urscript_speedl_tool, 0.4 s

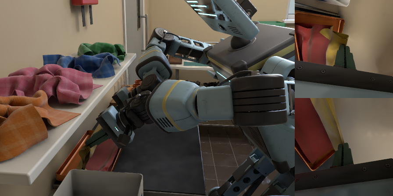R -150 394 882, -82 57 10, -56 -82 7, 2. L -171 395 704, -81 57 10, -57 -82 7, 2. Base. Camera 498, 0 34 94, 100 1 0

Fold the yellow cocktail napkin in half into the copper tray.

speedl(in_tool([0.000, 0.000, 0.000, 0.00, 0.00, 0.00]), a=5) # right
rq_move(243) # right
speedl(in_tool([0.000, 0.000, 0.000, 0.00, 0.00, 0.00]), a=5) # left
rq_move(255) # left
set_base([0.000, 0.000, 0.000])
